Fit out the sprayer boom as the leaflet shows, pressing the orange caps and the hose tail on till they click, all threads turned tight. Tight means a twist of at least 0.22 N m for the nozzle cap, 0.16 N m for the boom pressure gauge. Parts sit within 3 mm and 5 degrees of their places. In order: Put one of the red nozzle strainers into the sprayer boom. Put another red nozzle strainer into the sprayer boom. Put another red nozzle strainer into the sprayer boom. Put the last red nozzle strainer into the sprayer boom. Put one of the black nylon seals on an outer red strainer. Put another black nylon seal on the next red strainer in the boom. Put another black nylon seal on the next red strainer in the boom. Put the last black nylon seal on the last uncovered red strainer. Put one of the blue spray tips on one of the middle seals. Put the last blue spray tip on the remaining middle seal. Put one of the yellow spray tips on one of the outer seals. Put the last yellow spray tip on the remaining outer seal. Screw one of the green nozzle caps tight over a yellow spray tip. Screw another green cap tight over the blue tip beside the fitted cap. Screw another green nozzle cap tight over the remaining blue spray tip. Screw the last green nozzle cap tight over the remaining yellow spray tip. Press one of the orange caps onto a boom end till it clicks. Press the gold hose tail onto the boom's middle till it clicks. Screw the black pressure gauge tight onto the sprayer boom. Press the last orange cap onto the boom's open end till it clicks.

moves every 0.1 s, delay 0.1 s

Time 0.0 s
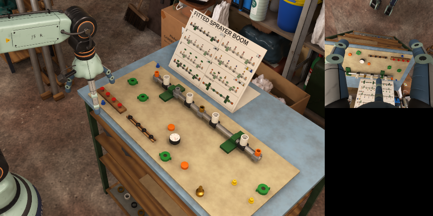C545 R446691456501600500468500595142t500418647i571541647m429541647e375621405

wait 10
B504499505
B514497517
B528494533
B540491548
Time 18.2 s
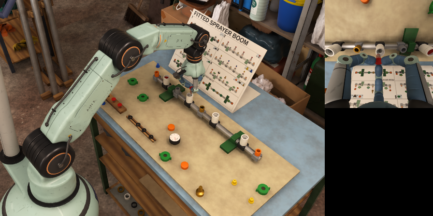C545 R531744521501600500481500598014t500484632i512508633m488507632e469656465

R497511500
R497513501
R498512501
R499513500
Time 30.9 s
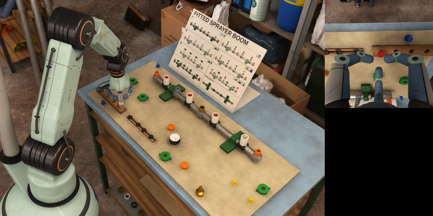C545 R457760518501600501482499598027t500478633i519511633m481511632e438635460

hold
hold
hold
R500506500
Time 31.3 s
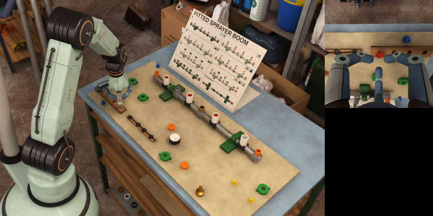C545 R456759518501600501482499598027t500478633i519511633m481511632e437635460

R499512500
R499514500
R499512500t500505500i495497499m504498500
R500509500
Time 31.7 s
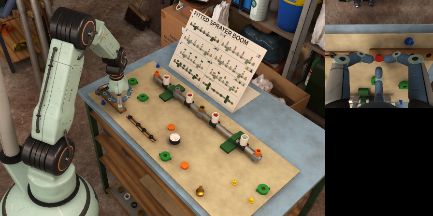C545 R455764518501600501482499598027t500478633i519511633m481511632e438637462

R500506500t500505500m504498500
Rt500504500i496498500m504498500
Rt500504500i496498500m504498500
Rt500501500i500500501m504498500
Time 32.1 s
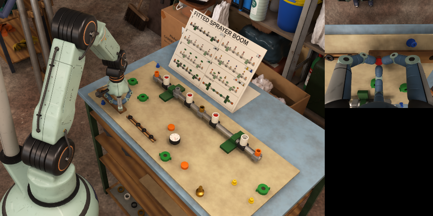C545 R455766518501600501482499598015t500484633i513508632m486508633e439638464

Ri499500500m501500500
Rt500502499i497498498m503498498
Rt500503498i495497497m504498497
Ri495497497
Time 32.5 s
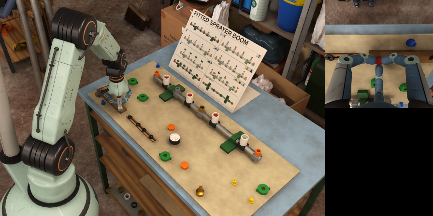C545 R455766518501600501482499598014t500485633i513508633m488508633e439638464

hold
Ri496498497m503497497
Ri495497497m504497497
R500500500
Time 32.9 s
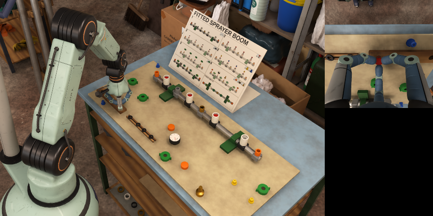C545 R455766518501600501482499598014t500485632i513507632m487507632e439638464

R500496500i496498498m503498498
R500491500t500502499
R500486501i497498498
R502483500
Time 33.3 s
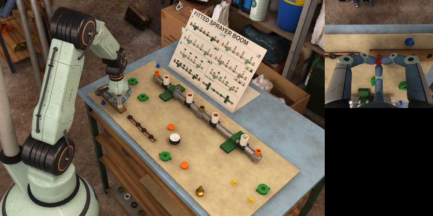C545 R455764518501600501482499598014t500485633i512507633m487507632e438637463

R508483497
R516484493
R528486488
R540487482
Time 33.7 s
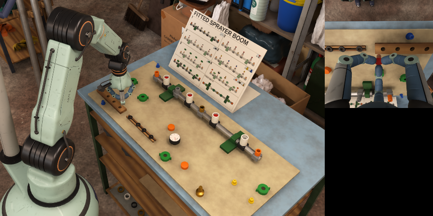C545 R461756516501600501482499598014t500485633i513507633m487507632e438634458

R550488478
R555490476
R557492475
R557492474t500503498i496497497
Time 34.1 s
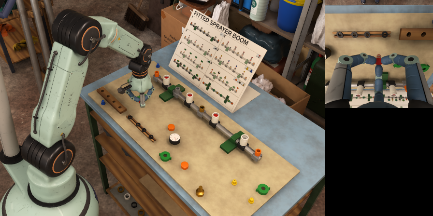C545 R483751507500600501482499598014t500485633i513507633m487507632e444633452

R557493474m504498497
R558494474
R557495475
R557496475
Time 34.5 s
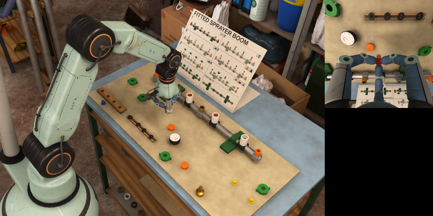C545 R508748495500600501482499598014t500485633i513507633m487507632e453635449

R558496475
R558496474
R557497474
R558497474
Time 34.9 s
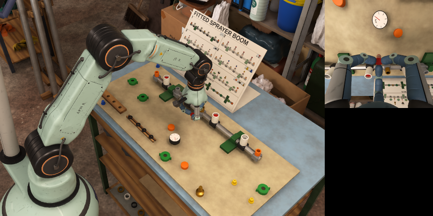C545 R530746486500600500482500598014t500485633i513507633m487507632e465641447

R558497475
R557498475
R556498475
R553498477
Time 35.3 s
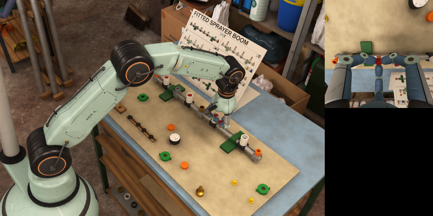C545 R558745473500600500482500598014t500485633i513507633m487507632e480653444

R544499481
R534500485
R521500490
R512500495
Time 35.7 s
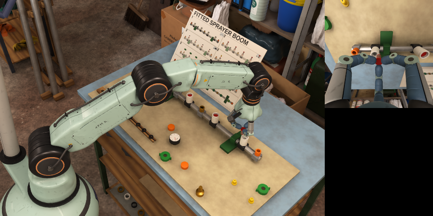C545 R575744466500600500482500598014t500485633i513507633m487507632e492668441

Rt500502499i497498498m502498499
hold
hold
R500505500
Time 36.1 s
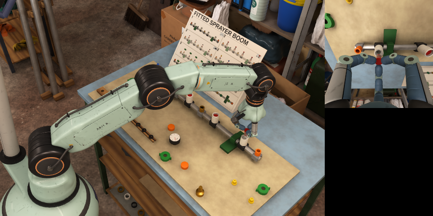C545 R578744464501600500482500598014t500485633i512507633m487507632e495671441

R500511500
R499513500
R499512500
R500512500
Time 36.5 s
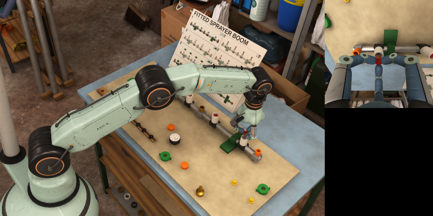C545 R578749464501600500482500598014t500485633i512507632m487507633e495672441

R500512500
R500509501
R500505501i498498498m501499499
R500502500t500501500i499499500m501500500
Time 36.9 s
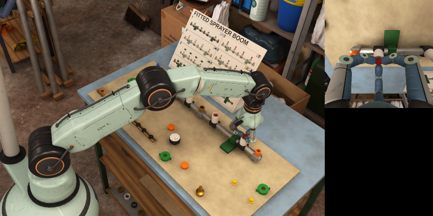C545 R578753464501600500482500598014t500485633i512507633m487507633e495673441

R500501500t500499500i501501500m499501500
Rt500496500i503502500m497502500
Rt500494500i505503500m495503500
Ri505503500
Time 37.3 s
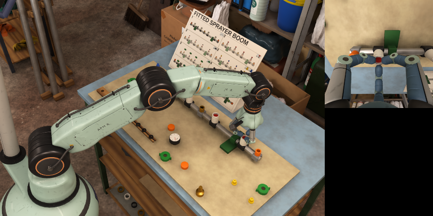C545 R578753464501600500482500598018t500482633i514508632m486508633e495673441

Rm497502500
hold
hold
hold
R500493500
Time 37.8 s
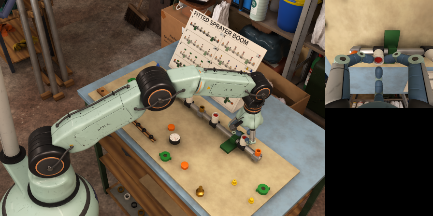C545 R578753464501600500482500598026t500479633i518510633m482510633e495673441

R498487500
R485484502
R470485504500499500500t500499500i501500500m499500500
R456489507
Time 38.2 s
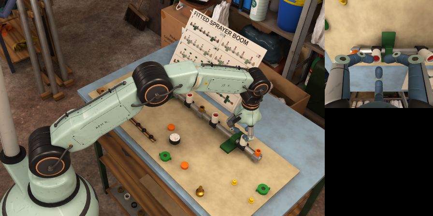C545 R574748465501600500482500598026t500479633i518511633m482511633e493669441

R448495509500499500500
R444499509500498500500
R443501509500497501500
R444503508500496501500
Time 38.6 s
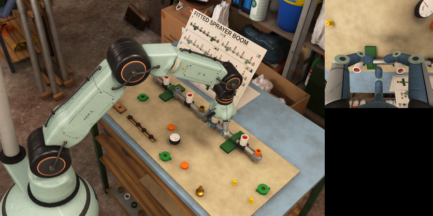C545 R551746469502600500479500598028t500478633i519511633m481511633e477649442

R443505508499496501500
R444507509499497501500
R444509509500497501500
R444512509500497501500
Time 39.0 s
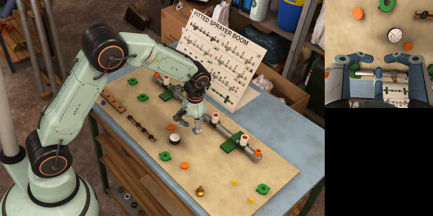C545 R529749472502600500474501597028t500478633i519511633m481511633e463638441

R446514509500497502500
R447517509500497502500
R449519508500497501500
R458520507500497500500
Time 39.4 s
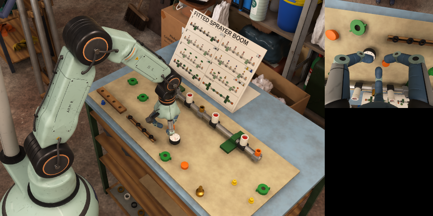C545 R502756476501600500469500595028t500478633i519511633m481511633e452632442

R469519505500497501500
R482513503500497501500
R490508502
R496504501501499501500
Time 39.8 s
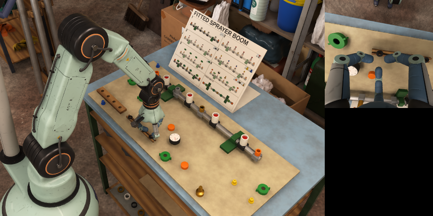C545 R490763478501600500465501594028t500478633i519511633m481511633e449632444

hold
R500500500500500500500
hold
hold
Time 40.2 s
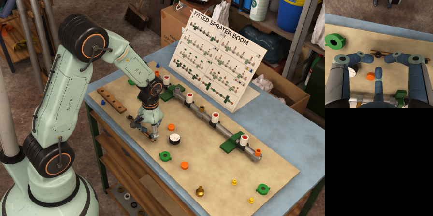C545 R490764478501600500465500594028t500478633i519511633m481511633e449632444

R500506499
R500512499
R500514499
R500513499500499499500t500506500i495498500m505498500
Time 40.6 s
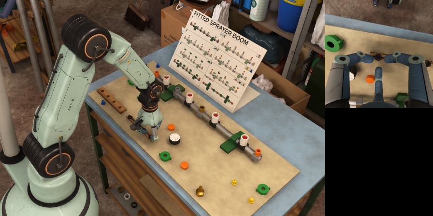C545 R490767478501600500465500594028t500478633i519511633m481511633e451633445

R500510499
R500506500m505498500
Rt500504500i496497500m505497500
Rt500504500i496497500m504497500
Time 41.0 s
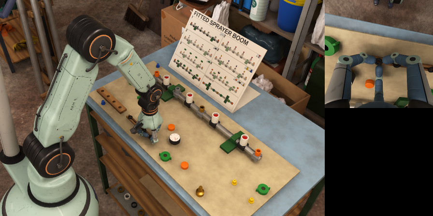C545 R490771478501600500464500593017t500484633i515509633m486509633e453635447

Rt500504500i496497500m504497500
Rt500500498i498499498m502499498
Rt500502497i495498496m505497496
hold
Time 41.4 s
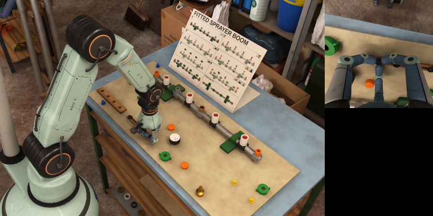C545 R490770478501600500464500593013t500485633i513507633m488507633e453635447

Ri496498497
Rm504497497
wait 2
R500497500
R501492500
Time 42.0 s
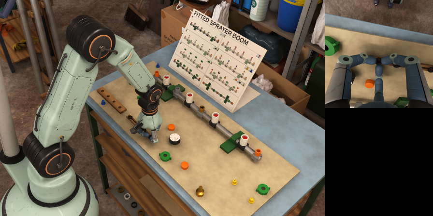C545 R490770478501600500464500593013t500485632i512508632m488507632e453635447

R507482499
R516474498i497497498
R532473495
R546474493
